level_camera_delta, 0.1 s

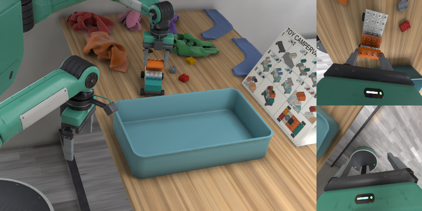R -128 799 948, 0 100 0, -28 0 -96, 110. L 79 895 1561, -1 100 0, 100 1 4, 63. Base. Camera 1025, 6 57 82, 99 -10 0

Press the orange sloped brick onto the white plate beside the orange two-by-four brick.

R499500501 L500504494500503500490
